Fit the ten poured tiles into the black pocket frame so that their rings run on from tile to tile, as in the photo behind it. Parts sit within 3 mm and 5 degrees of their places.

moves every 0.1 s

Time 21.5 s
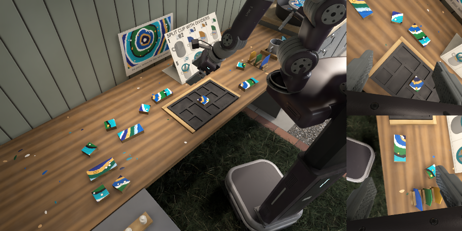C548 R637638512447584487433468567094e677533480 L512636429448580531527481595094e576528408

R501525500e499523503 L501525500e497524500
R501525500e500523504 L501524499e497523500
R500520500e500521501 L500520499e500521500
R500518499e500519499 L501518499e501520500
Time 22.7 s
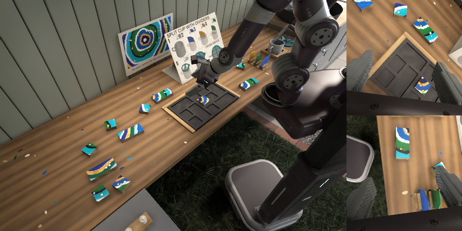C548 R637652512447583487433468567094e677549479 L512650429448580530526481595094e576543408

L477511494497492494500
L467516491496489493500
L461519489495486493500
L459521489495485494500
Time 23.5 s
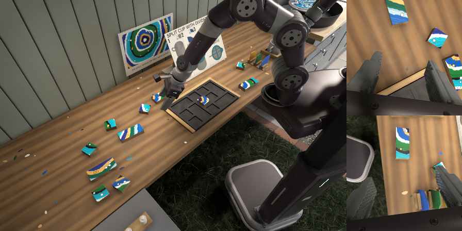C548 R637652512447584487433468567094e677549479 L479670421457590501483491598068e546559414

L458523489496483502500
L457524489495483504500
L456526488495484505500
L457529488494484507500
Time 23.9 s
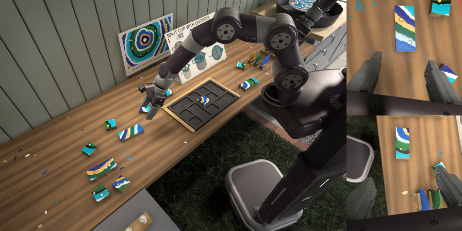C548 R637652512447584487433468567094e677549479 L460682416455588484460497592068e536578417

L459530488493484508500
L468526491493487508500
L478520494495491506500
L489512496497496504500
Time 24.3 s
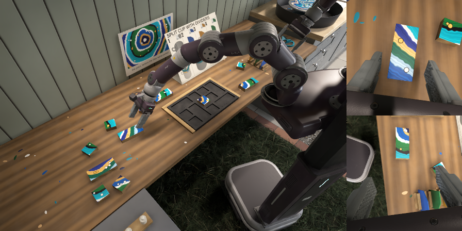C548 R637652512447584487433468567094e677549479 L448693413453583469446501584068e528599421

L497504498499499503500
hold
hold
hold
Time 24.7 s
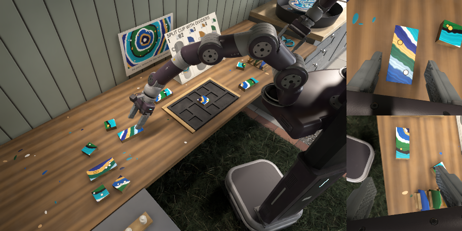C548 R637652512447584487433468567094e677549479 L448694413451581468445500584068e528601421

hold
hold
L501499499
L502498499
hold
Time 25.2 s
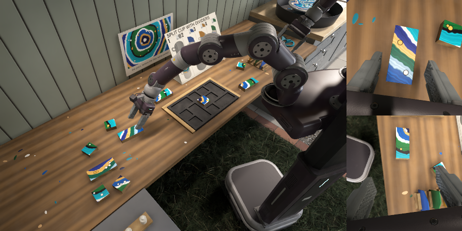C548 R637652512447584487433468567094e677549479 L448694413451581468446500584068e528601421

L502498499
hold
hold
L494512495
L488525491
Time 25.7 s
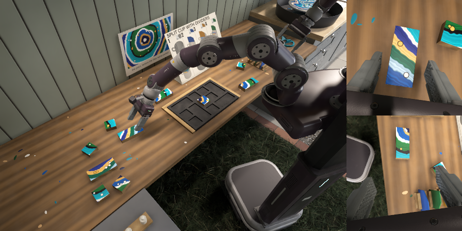C548 R637652512447583487433468567094e677549479 L446698411452582468445500584068e527603420

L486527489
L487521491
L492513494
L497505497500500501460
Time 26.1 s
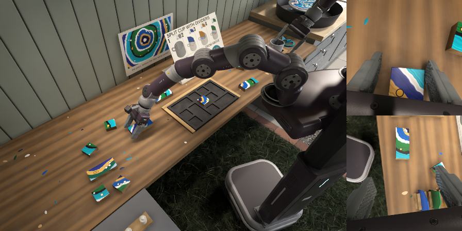C548 R637652512447584487433468567094e677549479 L441706408452582468445500584063e523614419

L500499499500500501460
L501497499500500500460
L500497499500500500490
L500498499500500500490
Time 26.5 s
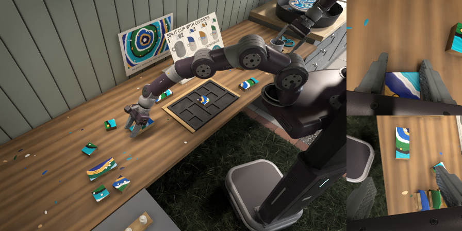C548 R637652512447584487433468567094e677549479 L441706408452582468445500584050e522615418

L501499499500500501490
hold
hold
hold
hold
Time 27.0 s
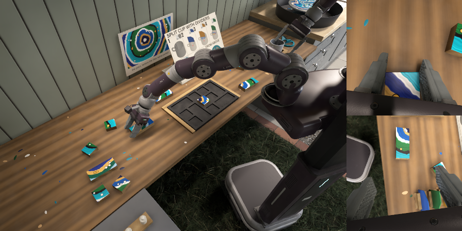C548 R637652512447584487433468567094e677549479 L441706408451581468445500584050e523615418

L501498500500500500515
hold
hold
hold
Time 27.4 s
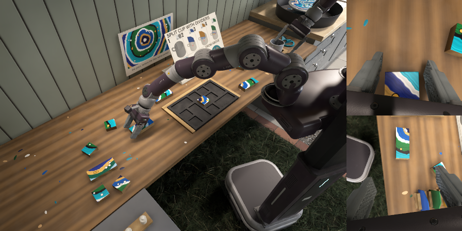C548 R637652512447584487433468567094e677549479 L441706408451581468445500584065e523615419

L503499500500499500508
L508498504500497500500
L513496509501494500500
L520496514501491500500
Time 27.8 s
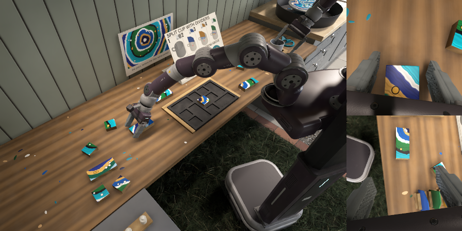C548 R637652512447584487433468567094e677549479 L443705410453581466441500581073e524614420

L524498518500491500500
L522500516500493500500
L517502512500496499500
L510502507500498499500
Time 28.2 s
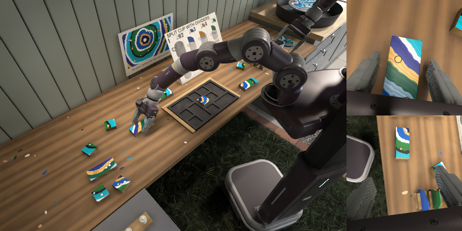C548 R637652512447584487433468567094e677549479 L451705417456581462434500575073e527612426

L505502503500499500460
L503499501500500500460
L502497500500500500460
L501497500500500500490
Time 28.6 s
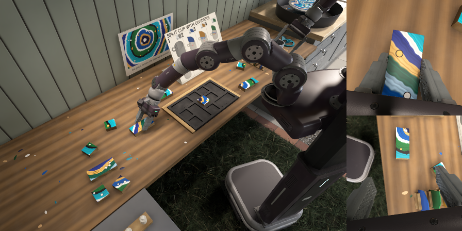C548 R637652512447584487433468567094e677549479 L453706418457581461433500574050e527612427

L501498499500500500490
L501498499500500500490
hold
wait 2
L502486500
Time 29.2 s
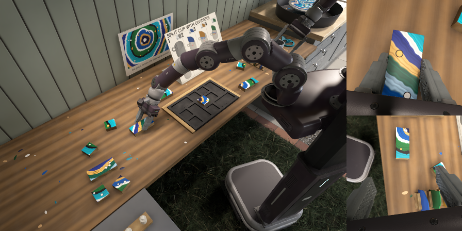C548 R637652512447584487433468567094e677549479 L453706418457582461433500574050e527611427

L503473500
L512469504
L524472508
L536477513
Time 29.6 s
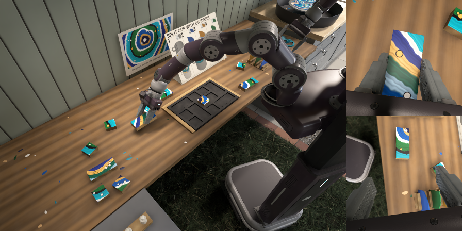C548 R637652512447584487433468567094e677549479 L458695420456581461433500574050e531600427

L545482518
L549488519
L549491519
L549493519
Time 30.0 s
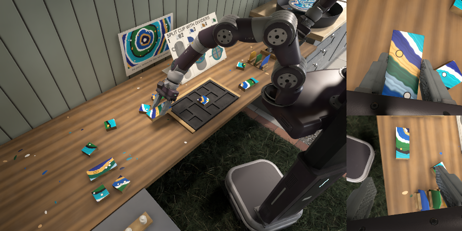C548 R637652512447584487433468567094e677549479 L477689429456581461433500574050e543589432

L549494519
L550495519
L550496519
L549497519501499499500e527491509
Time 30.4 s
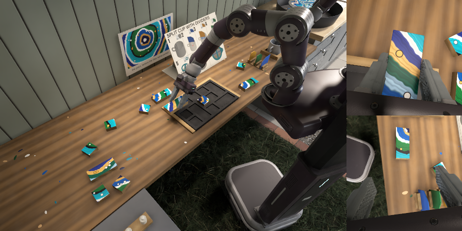C548 R637652512447584487433468567094e677549479 L498687437456581461433500574050e555583437

L549498519e527493509
L549500519e526495510
L549500519
L549501519
